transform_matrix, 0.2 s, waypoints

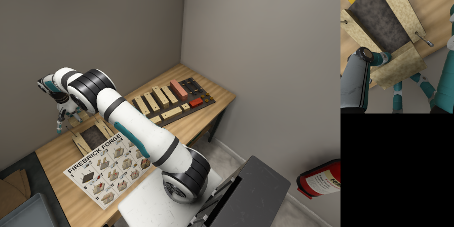R 735 148 186, -1 -1 -100, 100 -1 -1, 47, tips 0 -31 146, 110 -36 130, 18 27 146, -18 26 146, -109 -35 131. Base. Camera -3 136 899, 43 -43 -79, -70 -71 0
matrix: 0.006 1.000 -0.006 0.735 1.000 -0.006 -0.005 0.148 -0.005 -0.006 -1.000 0.186; gripper: 0.047; thumb: 0.000 -0.031 0.146; index: 0.110 -0.036 0.130; middle: 0.018 0.027 0.146; ring: -0.018 0.026 0.146; little: -0.109 -0.035 0.131
base: 0.000 0.000 0.000

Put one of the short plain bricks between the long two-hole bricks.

matrix: 0.001 1.000 -0.001 0.736 1.000 -0.001 0.000 0.148 0.000 -0.001 -1.000 0.134; gripper: 0.033; thumb: 0.000 -0.001 0.128; index: 0.111 -0.036 0.129; middle: 0.003 0.003 0.132; ring: -0.004 0.002 0.132; little: -0.111 -0.036 0.129
